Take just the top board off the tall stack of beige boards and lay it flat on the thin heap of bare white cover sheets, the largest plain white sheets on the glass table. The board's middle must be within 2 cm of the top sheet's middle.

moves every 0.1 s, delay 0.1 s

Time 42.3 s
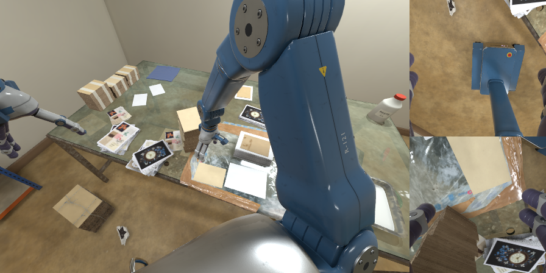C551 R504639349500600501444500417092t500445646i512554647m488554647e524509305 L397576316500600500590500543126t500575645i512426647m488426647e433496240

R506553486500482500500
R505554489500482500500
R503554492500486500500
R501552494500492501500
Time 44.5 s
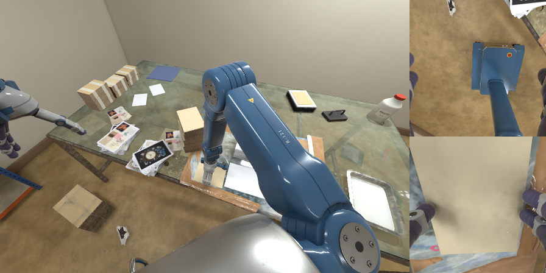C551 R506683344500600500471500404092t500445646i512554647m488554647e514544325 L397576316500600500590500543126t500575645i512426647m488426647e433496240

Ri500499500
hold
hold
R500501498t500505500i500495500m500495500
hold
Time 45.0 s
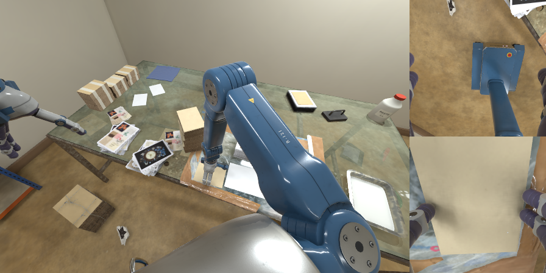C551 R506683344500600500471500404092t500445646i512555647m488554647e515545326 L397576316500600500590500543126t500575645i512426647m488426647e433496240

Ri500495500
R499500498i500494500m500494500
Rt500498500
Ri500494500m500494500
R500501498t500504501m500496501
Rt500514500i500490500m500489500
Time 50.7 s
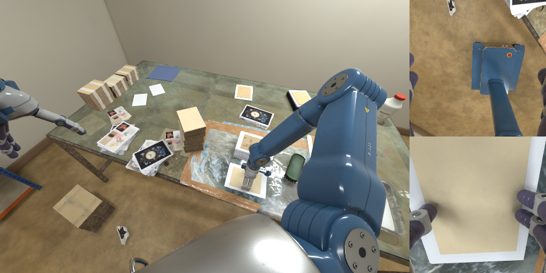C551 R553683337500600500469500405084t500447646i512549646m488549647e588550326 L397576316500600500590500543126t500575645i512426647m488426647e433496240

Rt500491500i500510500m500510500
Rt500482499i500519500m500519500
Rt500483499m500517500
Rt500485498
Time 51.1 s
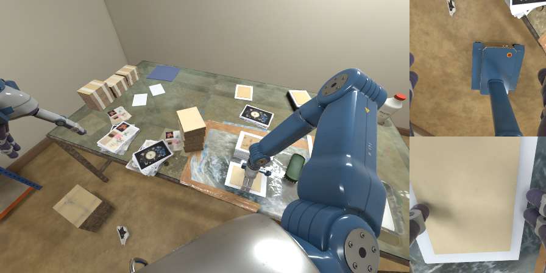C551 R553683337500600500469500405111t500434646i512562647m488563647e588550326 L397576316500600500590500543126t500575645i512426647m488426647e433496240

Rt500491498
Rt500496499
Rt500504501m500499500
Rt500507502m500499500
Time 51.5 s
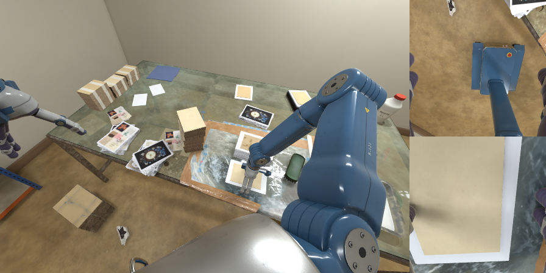C551 R553683337500600500469500405126t500423644i512568647m488570647e588550326 L397576316500600500590500543126t500575645i512426647m488426647e433496240

hold
R503498495
Rt500502500
R504498495t500502500
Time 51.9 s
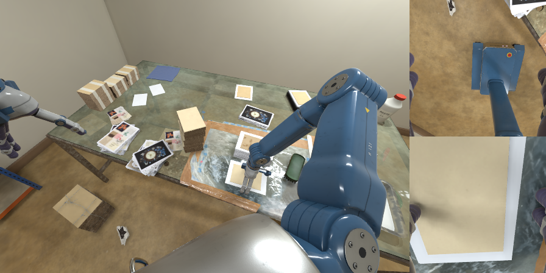C551 R553683337500600500469500405122t500429646i512568647m488568647e588550326 L397576316500600500590500543126t500575645i512426647m488426647e433496240

R504495495t500501500
R504488495
R504475498
R503458502
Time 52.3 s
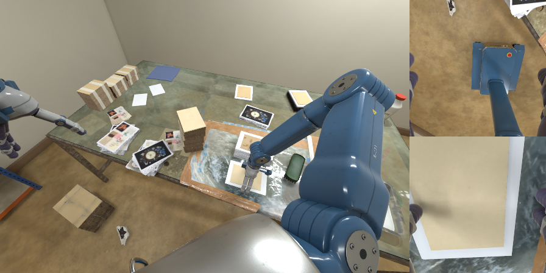C551 R553680337500600500469500405121t500431646i512568647m488568647e591550324 L397576315500600500590500543126t500575645i512426647m488426647e433496239

R502447508
R499445514
R498452518
R498463518
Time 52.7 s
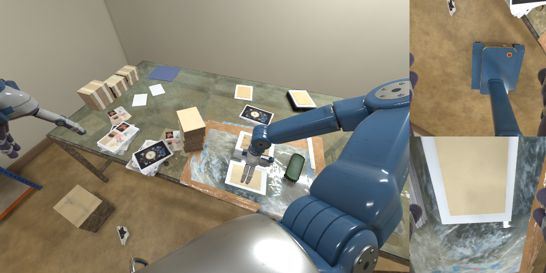C551 R550661343500600500469500405121t500431646i512568647m488569647e605548313 L396575316500600500590500543126t500575645i512426647m488426647e433496240

R500475512499500500500
R503488503
hold
R508498493
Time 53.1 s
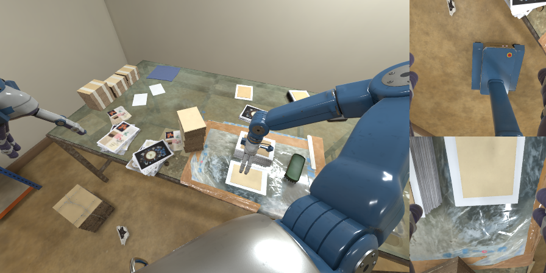C551 R548653349500600500469500405121t500431646i512568647m488569647e601539312 L397576316500600500590500543126t500575645i512426647m488426647e434496239

hold
hold
hold
hold
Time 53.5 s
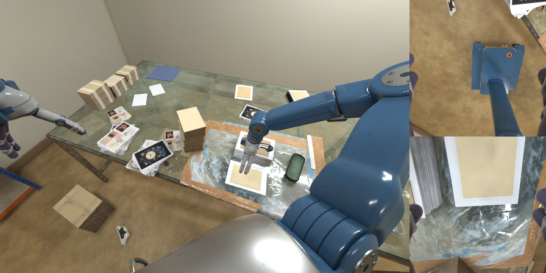C551 R548653349500600500469500405121t500431646i512568647m488569647e601539312 L397576316500600500590500543126t500575645i512426647m488426647e433496240

hold
hold
hold
hold
hold
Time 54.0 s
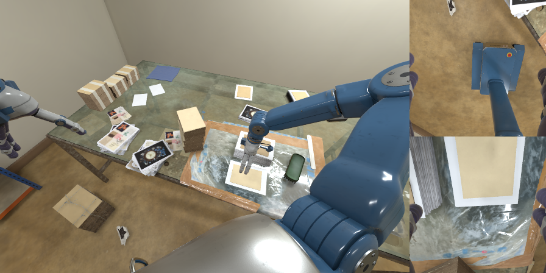C551 R548653349500600500469500405121t500431646i512568647m488569647e601539313 L397576316500600500590500543126t500575645i512426647m488426647e433496240

hold
hold
hold
hold
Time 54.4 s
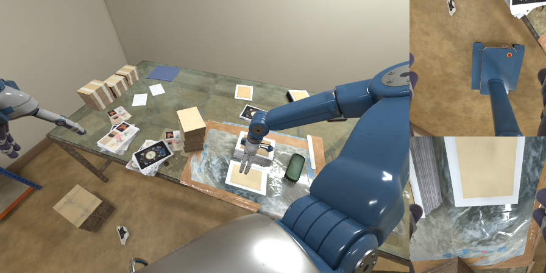C551 R548653349500600500469500405121t500431646i512568647m488569647e601539312 L397576316500600500590500543126t500575645i512426647m488426647e433496240

hold
hold
hold
hold
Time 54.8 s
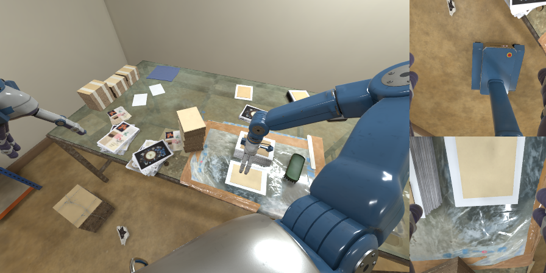C551 R548653349500600500469500405121t500431646i512568647m488569647e601539312 L397576316500600500590500543126t500575645i512426647m488426647e433496240

done
